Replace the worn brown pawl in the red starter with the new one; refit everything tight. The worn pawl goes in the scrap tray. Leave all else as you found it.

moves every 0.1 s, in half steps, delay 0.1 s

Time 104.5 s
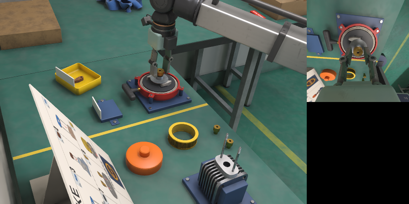C539 R515638467500600500577500564034e537585455

hold
R500500500500494500466
R500500500500498500500
hold
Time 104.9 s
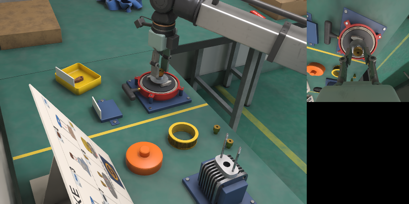C539 R515638467500600500565500576033e537585455

hold
hold
hold
R500500500500546500500
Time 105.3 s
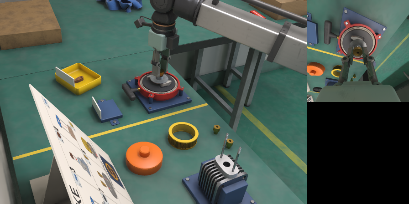C539 R515638467500600500564500577025e537585455

R500500500500594500500
R500500500500632500500
R500500500500648500500
R500500500500652500500
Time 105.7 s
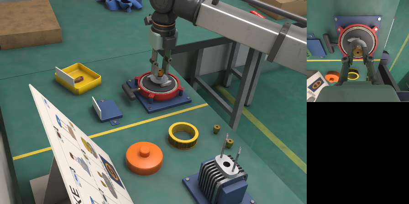C539 R515638467500600500592500539025e537585455

R500500500500654500500
R500500500500652500500
R500500500501652502500
R499500498501654502500
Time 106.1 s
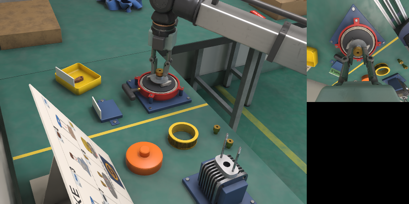C539 R515638467500600500591500458025e537585455

R499500498501654502500
R500500500500654500500
R500500500500654500500
R500500500500654500500
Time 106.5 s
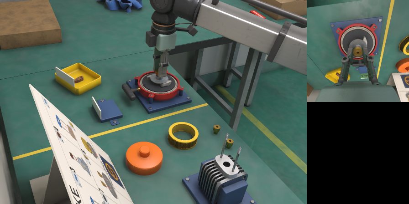C539 R515638467500600500529500404025e537585455

R500500500500654500500
R500500500500654500500
R500500500500652500500
R500500500500652500500
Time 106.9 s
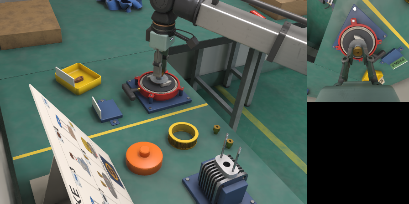C539 R515638467500600500448500414025e537585455

R500500500500654500500
R500500500502654499500
R500500500502654499500
R500500500502654499500
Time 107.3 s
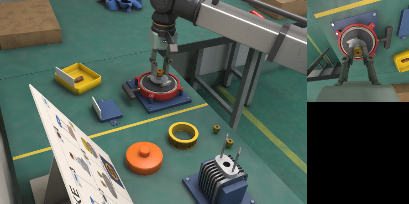C539 R515638467500600500402500481025e537585456

R500500500500654500500
R500500500500654500500
R500500500500652500500
R500500500500652500500
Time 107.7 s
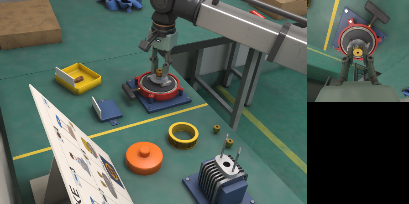C539 R515638467500600500420500560025e537585455

R500500500500654500500
R500500500500654500500
R500500500500646500510
R500500500500606500500
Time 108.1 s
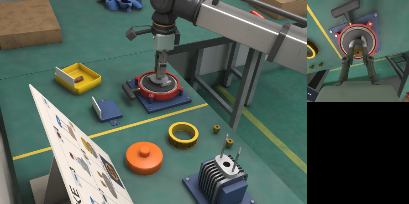C539 R515638467500600500491500600025e537585455

R500500500500562500500
hold
hold
hold
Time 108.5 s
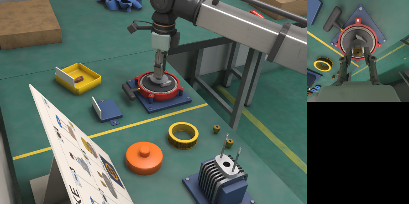C539 R515638467500600500528500596035e537585455

hold
R500500500500454500500
R500500500500406500500
R500500500500368500500
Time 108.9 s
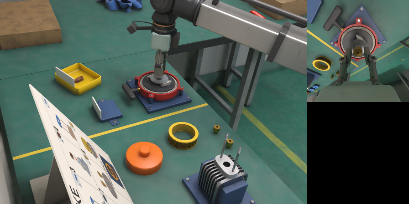C539 R515638467500600500518500598035e537585455

R500500500500352500500
R500500500500348500500
R500500500500346500500
R500500500500348500500
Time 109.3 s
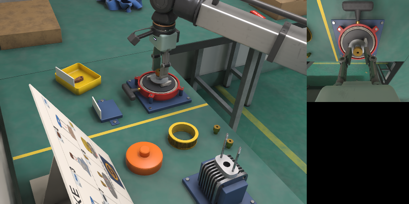C539 R515638467500600500443500582035e537585455

R500500500500348500500
R499500498500348500500
R499500498500346500500
R500500500500346500500
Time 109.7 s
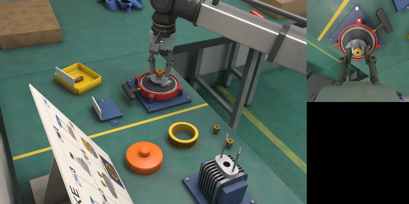C539 R515638467500600500401500513035e538585455

R500500500500346500500
R500500500500346500500
R500500500500346500500
R500500500500346500500
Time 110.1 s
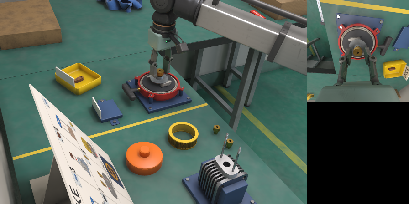C539 R515638467500600500424500435035e538585455

R500500500500348500500
R500500500502348499500
R500500500502348499500
R500500500500346500500
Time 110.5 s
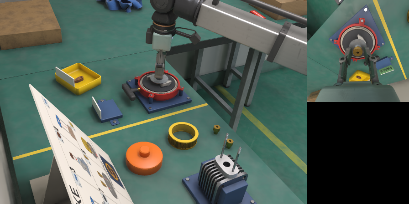C539 R515638467500600500498500400035e538585455

R500500500500346500500
R500500500500346500500
R498500501500346500500
R498500501500346500500
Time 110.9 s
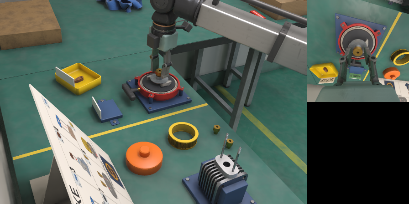C539 R515638467500600500573500432035e538585455

R500500500500346500500
R500500500500348500500
R500500500500356500500
R500500500500394500500
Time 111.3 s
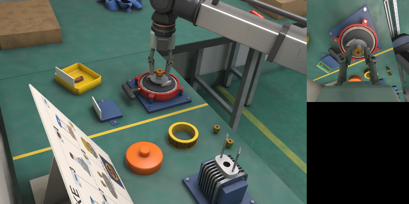C539 R515638467500600500600500508035e537585455

R500500500500438500500
hold
R500500500500492500465
hold
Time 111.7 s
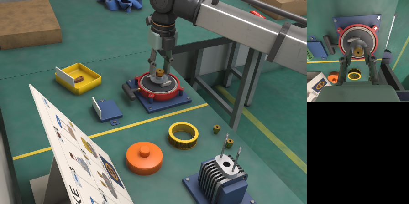C539 R515638467500600500590500544035e537585455

hold
hold
hold
hold
R499500498500542500500
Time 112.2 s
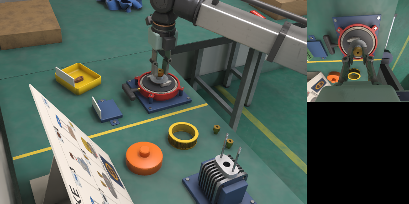C539 R515638467500600500590500544024e537585455

R499500498500584500500
R499500498500618500500
R499500498500630500500
R499500498500634500500
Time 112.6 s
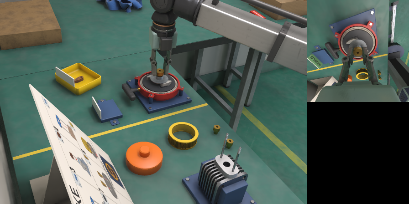C539 R515638467500600500599500512024e537585455

R499500498500636500500
R499500498500636500500
R499500498500636500500
R497500499500636500500
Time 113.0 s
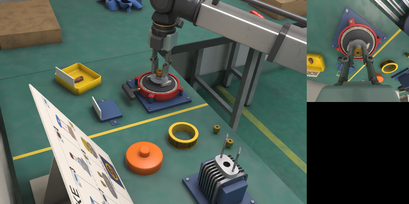C539 R516638467500600500582500443023e538585455

R497500499500636500500
R497500499500638500500
R497500499500638500500
R497500499500638500500
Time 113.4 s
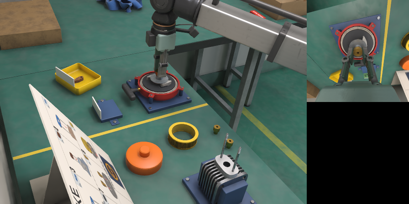C539 R516638467500600500522500402023e538585455

R497500499500634500500
R497500499500622500500
R497500499500610500500
R497500499500600500500
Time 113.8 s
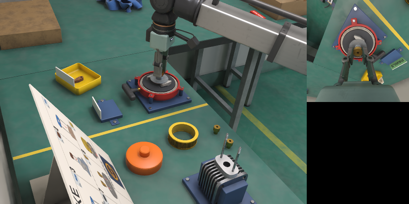C539 R516638467500600500452500412024e537585455

R499500498500596500500
R501500497500596500500
R501500497500594500500
R499500498500594500500
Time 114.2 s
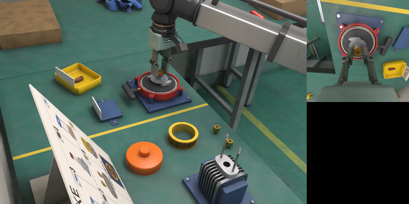C539 R515638467500600500415500447026e537585455

R498500501500592500500
R498500501500590500500
R499500498500586500500
R499500498500566500500
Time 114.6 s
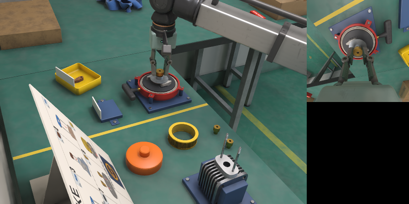C539 R515638467500600500400500493025e537585455

hold
hold
hold
R498500501501504502500
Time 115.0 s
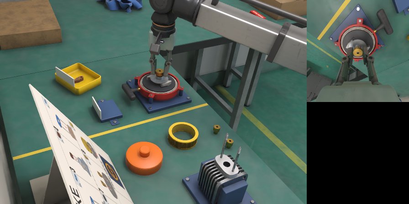C539 R515638467501600500402501521025e537585455

hold
hold
hold
R498500501500526500500
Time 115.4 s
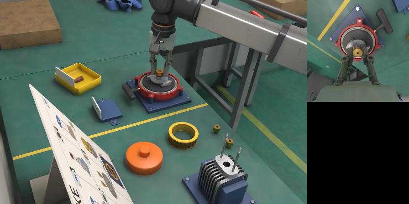C539 R515638467500600500402500522025e537585455

R498500501500550500500
R498500501500570500500
R500500500501578502500
R498500501501580502500
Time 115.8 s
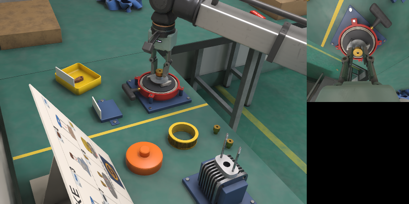C539 R515638467501600500411500545025e537585455

R500500500500576500500
R500500500500558500500
hold
hold
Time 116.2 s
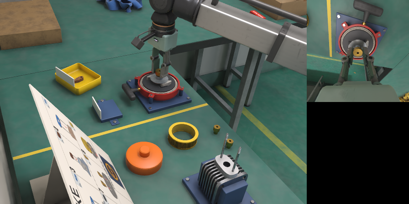C539 R515638467500600500433500574025e537585455

hold
R500500500
hold
R500500500500502500517
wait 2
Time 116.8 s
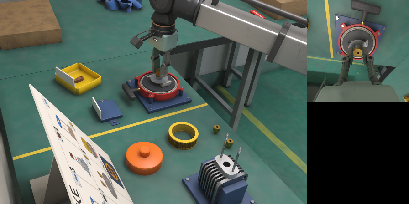C539 R515638467500600500436500577025e537585455

hold
hold
hold
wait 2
R500482500
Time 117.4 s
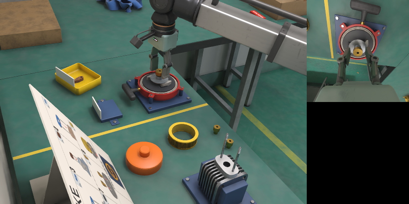C539 R515638467500600500436500577042e537585455

R500462500500500500540
R502430499500500500540
R508408498500500500540
R516398496500500500540
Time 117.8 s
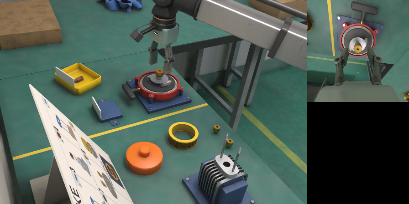C539 R515632467500600500436500577064e537581455

R524402493500500500520
R526422493
R523446492
R515472494
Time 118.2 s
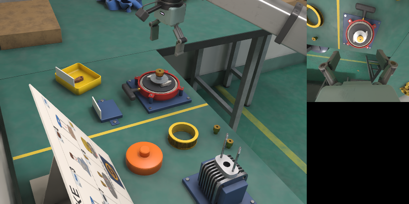C539 R519617466500600500436500577096e540567454

hold
hold
R502500499
hold
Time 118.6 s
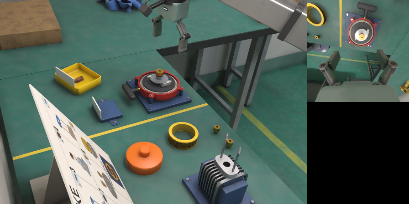C539 R520615465500600500436500577096e542564454

hold
hold
hold
hold
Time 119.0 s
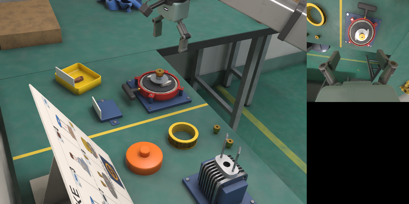C539 R520615465500600500436500577096e542564454

hold
hold
hold
hold
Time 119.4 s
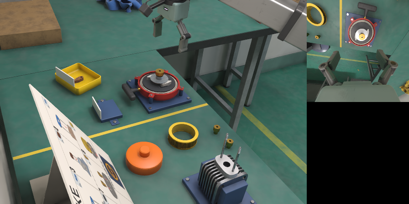C539 R520615465500600500436500577096e542564454

done
